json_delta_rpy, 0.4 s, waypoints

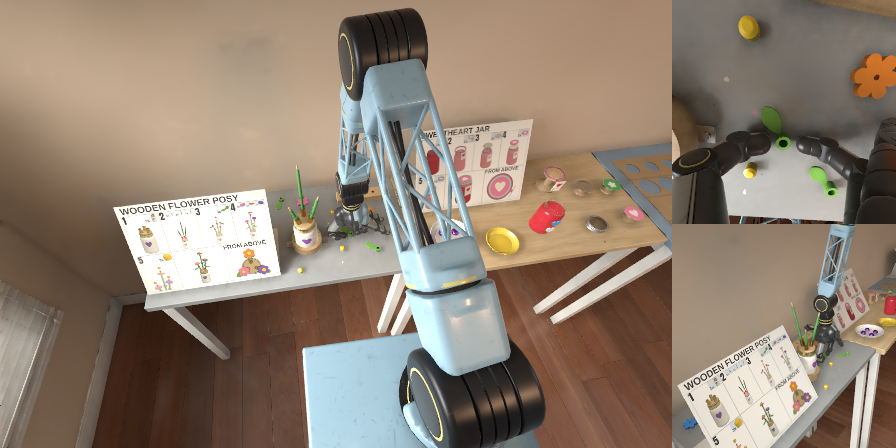R 639 55 4, 0 -3 -100, 12 -99 3, 29, tips 0 -27 158, 30 123 159, 0 25 160, -30 125 157. Base. Camera 12 194 980, 57 -8 -82, -13 -99 0

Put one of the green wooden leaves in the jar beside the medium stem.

{"arm": {"position": {"x": 0.0, "y": -0.5, "z": -0.4}, "rotation": {"roll": -0.1, "pitch": 0.0, "yaw": -0.5}, "grip": 0.11, "thumb": {"thumb_x": 0.0, "thumb_y": 6.0, "thumb_z": -0.1}, "index": {"index_x": 0.0, "index_y": 2.7, "index_z": -2.7}, "middle": {"middle_x": 0.0, "middle_y": -8.3, "middle_z": 0.0}, "ring": {"ring_x": 0.0, "ring_y": 0.5, "ring_z": -0.1}}, "base": {"forward": 0.5, "left": 0.0, "turn_left": 0.0}}
